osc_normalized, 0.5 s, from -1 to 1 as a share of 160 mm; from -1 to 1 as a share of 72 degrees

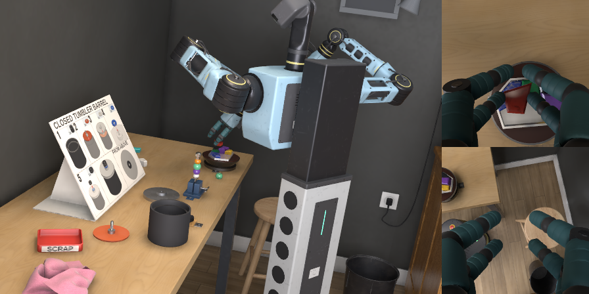R 363 -387 332, 47 25 -85, 47 -88 0, 29, tips 19 -23 131, 19 22 131, -19 23 131, -19 -23 131. L 393 0 115, 45 29 -85, 55 -84 0, 8, tips 19 15 130, 19 -9 129, -19 -19 132, -19 22 131. Base. Camera -1195 1361 719, 72 -63 -29, -63 -77 12

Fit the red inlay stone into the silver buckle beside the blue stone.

[0.000, 0.000, 0.000, 0.000, 0.000, 0.000, 0.48, 0.000, 0.000, 0.000, 0.000, 0.000, 0.000, 0.000, 0.000, 0.000, 0.000, 0.000, 0.000, -0.073, -0.023, -0.079, -0.003, 0.001, 0.035, 0.86, 0.000, 0.000, 0.000, 0.000, 0.000, 0.000, 0.000, 0.000, 0.000, 0.000, 0.000, 0.000, 0.000, 0.000, 0.000]
